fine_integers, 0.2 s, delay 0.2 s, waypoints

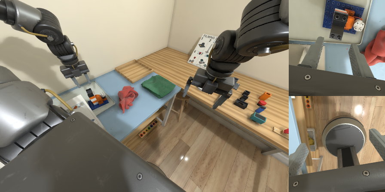R 456 -12 263, 0 0 -100, 0 -100 0, 110. L 289 567 203, 0 0 -100, 92 -40 0, 46. Base. Camera 117 43 570, 57 36 -74, 54 -84 0
45645,-1176,26277,31414,7,-2,11000,28925,56717,20315,-26212,-17259,51,4640,0,0,0

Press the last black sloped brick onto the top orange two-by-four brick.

done
